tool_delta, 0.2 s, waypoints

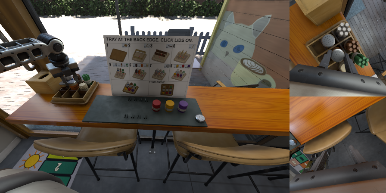R 510 229 159, 0 100 0, 96 0 -30, 70. L -396 329 472, -18 97 19, 73 0 68, 40. Base. Head 17 43. Camera 413, 0 68 73, 100 0 0

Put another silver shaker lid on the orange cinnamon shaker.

R500500500 L498500506500500500460 B500500500 E499500
